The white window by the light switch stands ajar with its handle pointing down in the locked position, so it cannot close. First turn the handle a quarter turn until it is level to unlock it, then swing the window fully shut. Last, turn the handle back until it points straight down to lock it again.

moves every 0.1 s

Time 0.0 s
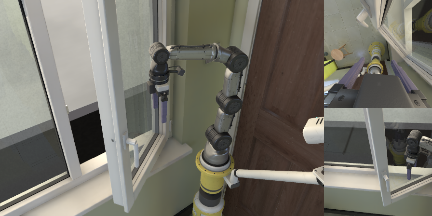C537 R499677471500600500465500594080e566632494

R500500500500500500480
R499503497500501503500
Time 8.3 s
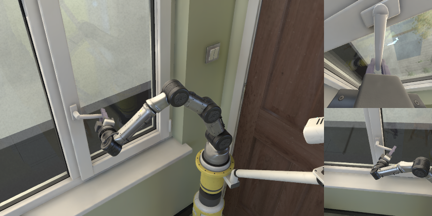C537 R438700502469514594539412526017e513652469

R483527491486498515500
R482526490486498516500
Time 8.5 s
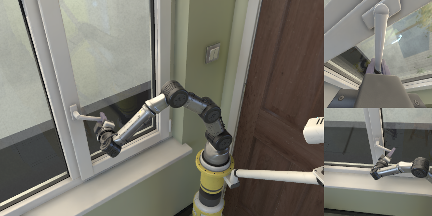C537 R436704500467519592548419534017e512653469

R480524489486498516500
R479521488487497516500
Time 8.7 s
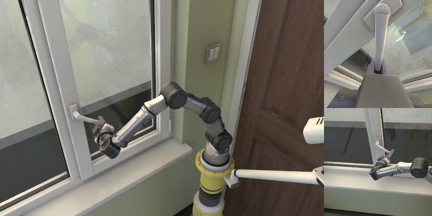C537 R434708499465524591557429541017e511654468

R478519488487497517500
R477517487487497517500
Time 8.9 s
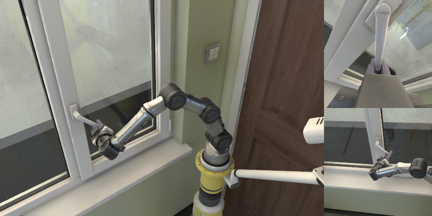C537 R431711497462527588565440546017e511655468

R476515486487497517500
R475513486487497517500
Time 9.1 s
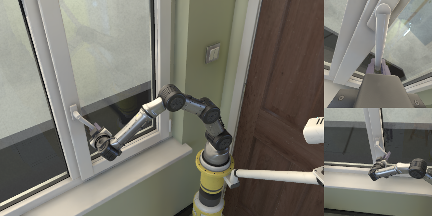C537 R428714495458530586571452551017e510656467

R475511485487497517500
R475509485487497518500
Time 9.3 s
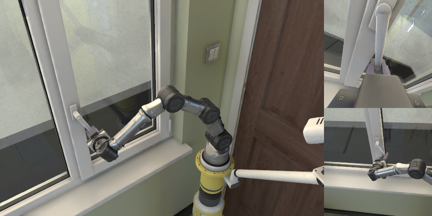C537 R425715492455532583576466555017e509657467

R474506485487497518500
R474504484487497518500
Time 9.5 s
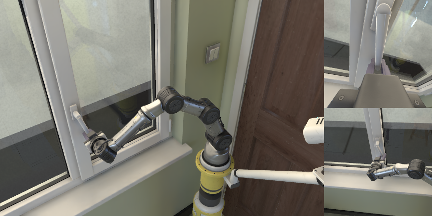C537 R422717490451534580579480557017e509658466

R474502484487497518500
R475500485488497517500
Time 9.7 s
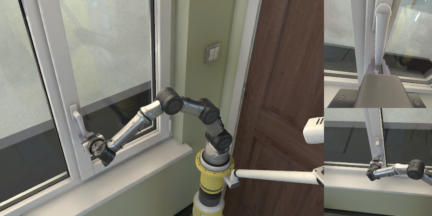C537 R418717487447535577581494559017e508659466

R480499489492497512500
hold
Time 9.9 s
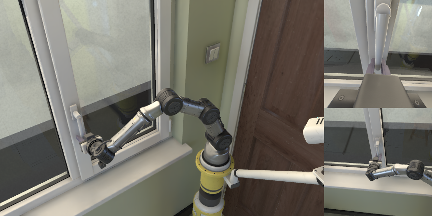C537 R416718486444535575581502559017e508659466

hold
R490499496498497504540
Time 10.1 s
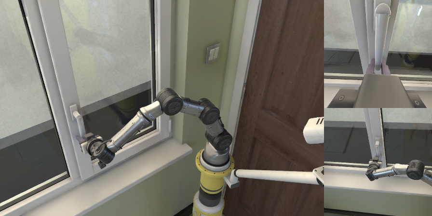C537 R416718486444535575581503559017e508659466

R493499497498497504540
R498496492498498504540
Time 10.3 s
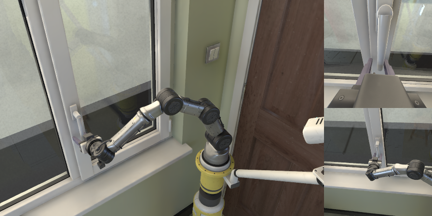C537 R415717485442535574580506560041e508659466

R509494487499500502540
R518489477500500501532
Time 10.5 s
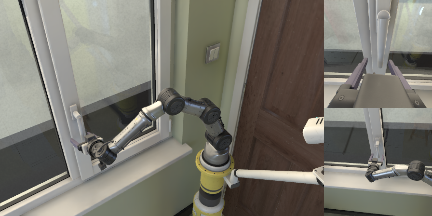C537 R418715481442534574580507560069e510658465

R524486471
R524485469
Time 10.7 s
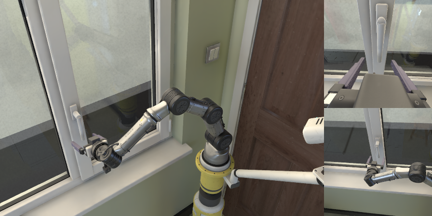C537 R424712474441534574580507560080e514656463

R522487472
R517490478
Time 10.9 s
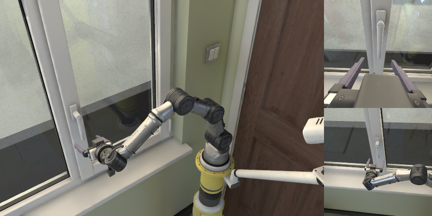C537 R428709468441534573579507560080e517655460

R511493485
R506497492
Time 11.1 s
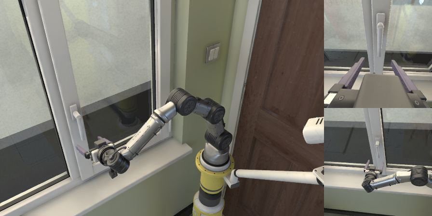C537 R430708465441534574580507560080e519654459

hold
hold
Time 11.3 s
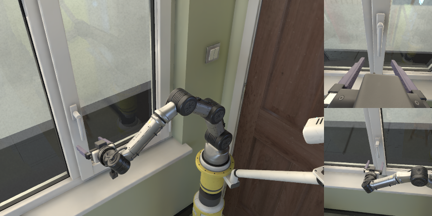C537 R431708465441534574580507560080e519654459

hold
hold
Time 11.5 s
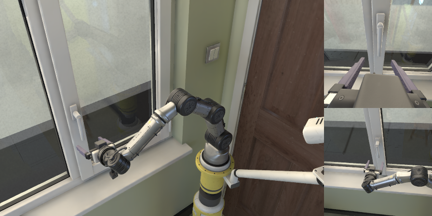C537 R431708465441534574580507560080e519654459

hold
hold
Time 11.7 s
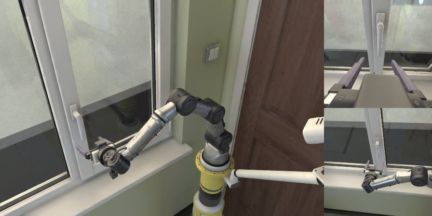C537 R431708465441534574580507560080e519654459

hold
hold
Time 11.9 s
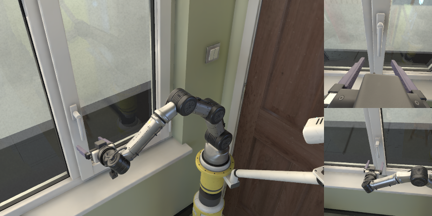C537 R430708465442534574580507560080e519654459

done
